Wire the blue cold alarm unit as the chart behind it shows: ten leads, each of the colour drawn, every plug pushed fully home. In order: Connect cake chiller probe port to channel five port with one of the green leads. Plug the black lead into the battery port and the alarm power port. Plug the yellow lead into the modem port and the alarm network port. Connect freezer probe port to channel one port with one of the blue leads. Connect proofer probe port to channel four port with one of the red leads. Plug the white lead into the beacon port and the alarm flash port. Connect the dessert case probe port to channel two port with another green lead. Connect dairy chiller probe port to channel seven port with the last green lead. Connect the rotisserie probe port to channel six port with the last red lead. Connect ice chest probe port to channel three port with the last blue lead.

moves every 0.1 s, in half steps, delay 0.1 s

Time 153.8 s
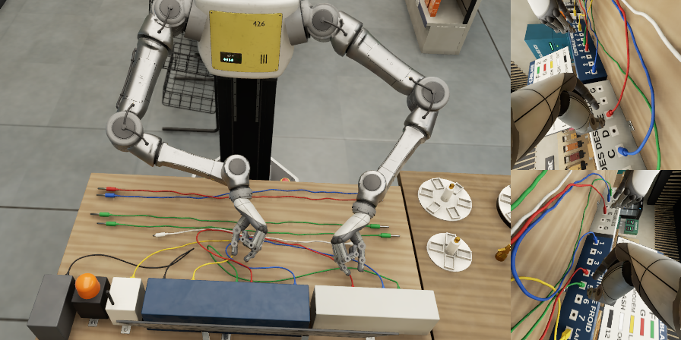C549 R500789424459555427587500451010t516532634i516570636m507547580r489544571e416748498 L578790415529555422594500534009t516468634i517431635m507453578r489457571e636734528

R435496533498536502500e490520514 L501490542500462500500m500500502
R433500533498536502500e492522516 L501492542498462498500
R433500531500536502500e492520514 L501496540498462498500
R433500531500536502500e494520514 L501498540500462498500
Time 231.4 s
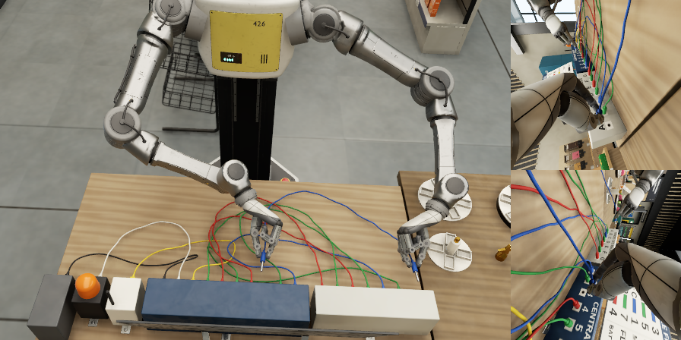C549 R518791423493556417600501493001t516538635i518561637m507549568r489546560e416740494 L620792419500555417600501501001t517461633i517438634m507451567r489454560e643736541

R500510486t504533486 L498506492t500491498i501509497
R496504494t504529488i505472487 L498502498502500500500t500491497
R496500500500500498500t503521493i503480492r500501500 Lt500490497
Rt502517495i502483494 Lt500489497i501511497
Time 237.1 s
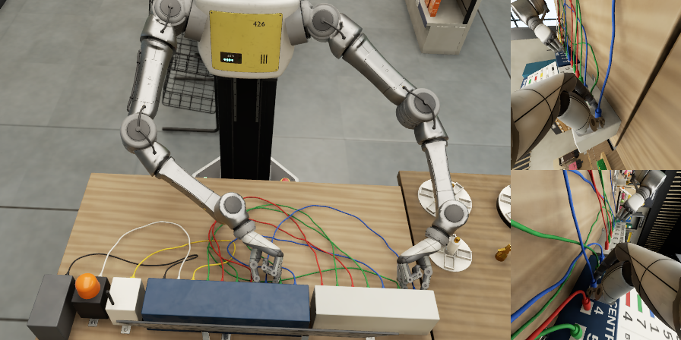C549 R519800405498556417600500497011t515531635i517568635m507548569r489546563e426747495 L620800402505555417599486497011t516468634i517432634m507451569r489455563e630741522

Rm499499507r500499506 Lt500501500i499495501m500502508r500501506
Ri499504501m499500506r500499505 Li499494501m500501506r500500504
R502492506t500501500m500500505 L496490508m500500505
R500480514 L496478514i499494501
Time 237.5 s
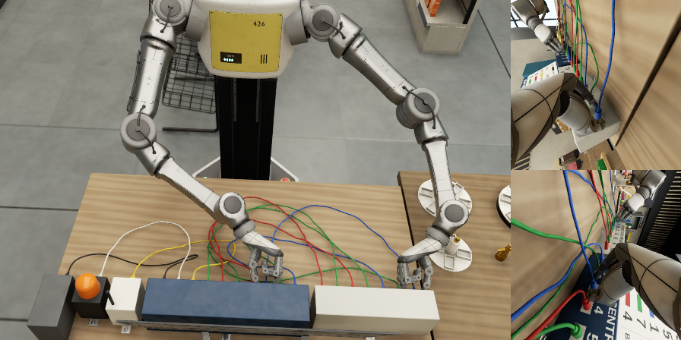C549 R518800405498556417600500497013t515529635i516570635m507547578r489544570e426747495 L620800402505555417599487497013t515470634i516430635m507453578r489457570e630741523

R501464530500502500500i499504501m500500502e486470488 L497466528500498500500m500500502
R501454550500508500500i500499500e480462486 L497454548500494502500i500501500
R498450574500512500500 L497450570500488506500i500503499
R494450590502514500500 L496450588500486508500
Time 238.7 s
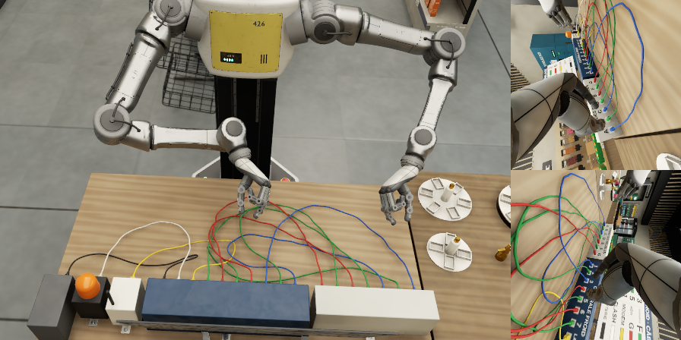C549 R505780455475558423595499469013t515530635i516572636m507547580r489544571e407741497 L613781451522558422596499526014t515470634i516428636m507453580r489456571e655721570

R477494544502508502500e498508506 L487494544500494502500
R485496528e500502502 L493496528
R492498514e500500500 L496496516
hold
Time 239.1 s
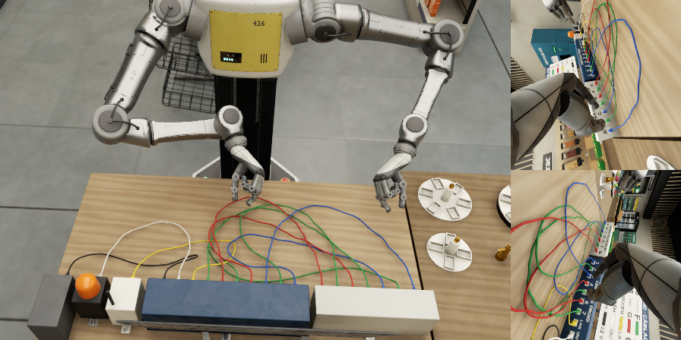C549 R501779463471559424594500465013t515530635i516572636m507547580r489544571e405743499 L611780460524559423595500530014t515470634i516428636m507453580r489456571e655719579

hold
hold
R498498504
hold
hold
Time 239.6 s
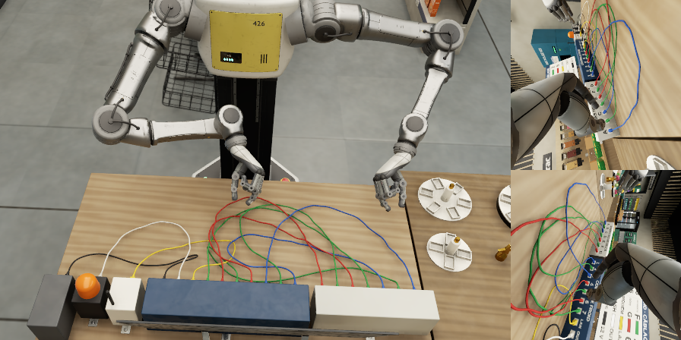C549 R501779463471559425593500464013t515530635i516572636m507547580r489544571e405743499 L611779460524559423595500530014t515470634i516428636m507453580r489456571e655719580

hold
hold
hold
hold
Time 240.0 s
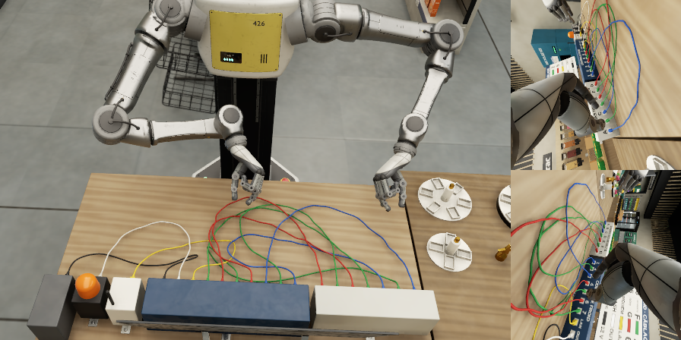C549 R501779463471559425593500464013t515530635i516572636m507547580r489544571e405743499 L611780460524559423595500530014t515470634i516428636m507453580r489456571e655719580

hold
hold
hold
hold
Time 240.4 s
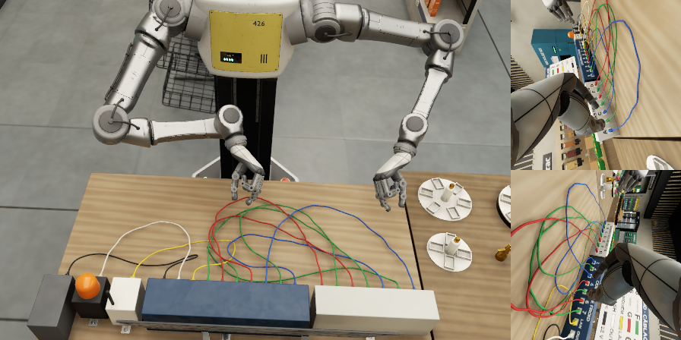C549 R501779463471559425593500464013t515530635i516572636m507547580r489544571e405743499 L611780460524559423595500530014t515470634i516428636m507453580r489456571e655719580

done
